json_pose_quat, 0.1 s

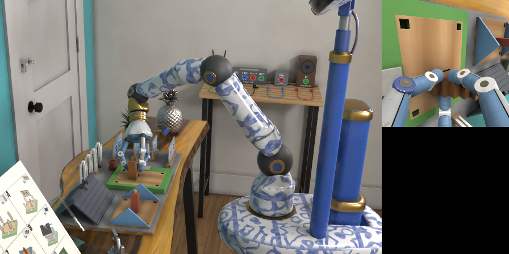R 492 -23 64, -7 63 -77, 58 66 49, 20, tips 0 -12 148, 10 6 148, -27 15 145. Base. Camera 316 1500 753, 1 -94 -34, -100 -2 3
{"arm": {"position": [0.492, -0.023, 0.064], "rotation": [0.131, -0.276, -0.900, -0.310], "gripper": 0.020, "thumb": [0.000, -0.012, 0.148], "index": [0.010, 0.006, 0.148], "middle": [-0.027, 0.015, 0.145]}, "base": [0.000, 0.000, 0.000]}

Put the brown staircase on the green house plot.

{"arm": {"position": [0.493, -0.023, 0.058], "rotation": [0.133, -0.274, -0.901, -0.309], "gripper": 0.005, "thumb": [0.000, -0.010, 0.148], "index": [0.005, 0.007, 0.146], "middle": [-0.019, 0.011, 0.143]}}
